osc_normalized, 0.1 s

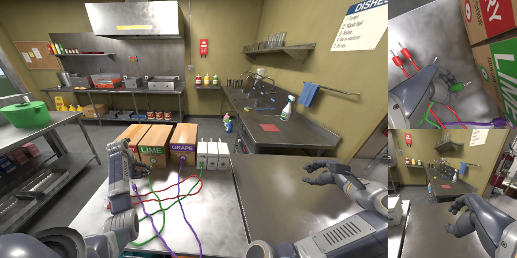R 559 -243 274, 47 38 -80, 87 -37 33, 30, tips 15 24 124, 23 69 126, 6 69 125, -10 40 66, -21 39 60. L 526 446 75, 51 -60 -61, 28 -55 78, 13, tips 15 -34 124, 24 -62 126, 6 -61 125, -10 -43 56, -22 -42 50. Base. Camera 119 32 639, 82 29 -49, 33 -94 0

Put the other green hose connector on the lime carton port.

[0.000, 0.000, 0.000, 0.000, 0.000, 0.000, 0.38, 0.000, 0.000, 0.000, 0.000, 0.000, 0.000, 0.000, 0.000, 0.000, 0.000, 0.000, 0.000, 0.000, 0.000, 0.000, 0.019, 0.032, -0.026, -0.025, 0.002, 0.018, 0.99, 0.006, -0.006, -0.006, 0.002, 0.007, -0.007, 0.000, 0.000, 0.000, 0.000, 0.000, 0.000, 0.000, 0.000, 0.000, 0.000, 0.000, 0.000]
